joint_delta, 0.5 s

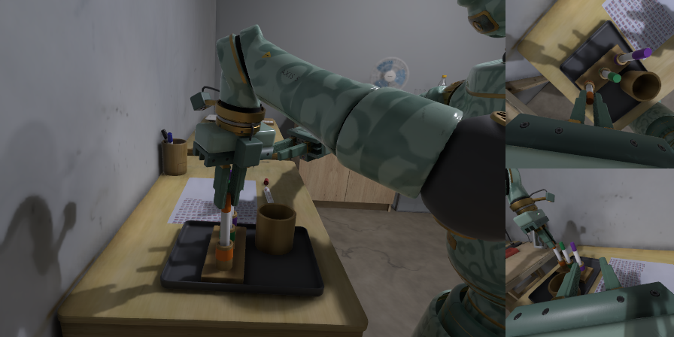R joints 86 33 -84 120 16 -47 -97, 575 48 166, 66 72 -19, 74 -68 -1, 36. L joints 104 52 -73 92 126 -117 39, 604 299 152, 14 -9 -99, -63 -77 -2, 14. Torso joints 167. Base. Camera 454 729 358, 23 -92 -32, -96 -27 6

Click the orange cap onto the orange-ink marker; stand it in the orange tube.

L499500500500499501499518 B500500500
